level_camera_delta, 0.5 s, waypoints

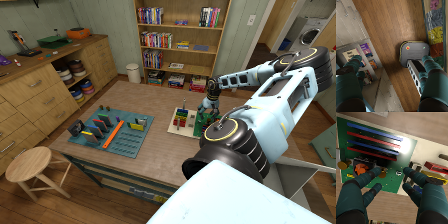R 230 539 529, 0 100 2, -100 0 1, 41, tips 19 -28 131, 19 29 131, -19 29 131, -19 -29 131. L -409 428 -232, 0 100 0, 58 0 82, 112, tips 19 66 131, 19 -66 131, -19 -66 131, -19 66 131. Base. Head -55 44. Camera 659, 0 70 72, 100 0 0

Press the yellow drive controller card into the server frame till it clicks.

R340460490499442499471t500510500i500487499m500487499r500514499 L500499500500500500500 B500499500
